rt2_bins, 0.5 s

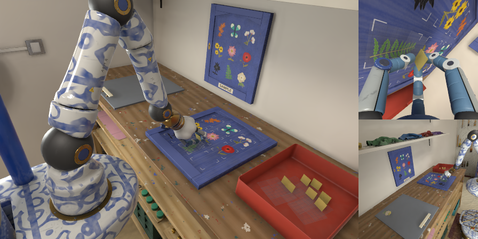R 520 50 47, 70 0 -72, 72 0 70, 14, tips 0 -15 146, 12 8 147, -14 7 147. Base. Camera 10 -493 593, 51 68 -53, 81 -59 3

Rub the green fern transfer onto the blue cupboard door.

0 127 125 131 129 133 131 163 128 110 128 144 135 128 118 134 127 128 128 128
